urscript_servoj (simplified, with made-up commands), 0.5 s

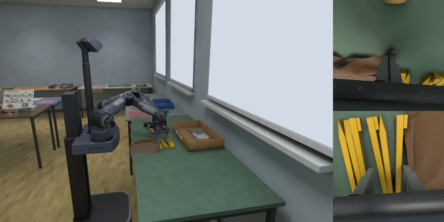R joints -54 93 -78 83 -107 -68 62, 528 -52 34, 1 0 -100, -100 -7 -1, 55. L joints 26 67 44 92 -56 52 -46, 485 77 21, -9 -34 -94, 99 1 -10, 2. Torso joints 594. Base. Camera 260 -1587 688, 19 95 -25, 98 -19 0
right: servoj([-0.9468, 1.6252, -1.3606, 1.4457, -1.8602, -1.1938, 1.0894])
right: rq_move(127)
left: servoj([0.4556, 1.1664, 0.7726, 1.6108, -0.9723, 0.8994, -0.8021])
left: rq_move(251)
set_torso([0.594])
set_base([0.000, 0.000, 0.0000])

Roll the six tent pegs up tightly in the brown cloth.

right: servoj([-0.9304, 1.6445, -1.3439, 1.4316, -1.8526, -1.1818, 1.0911])
left: rq_move(255)
set_base([0.000, 0.000, 0.0001])
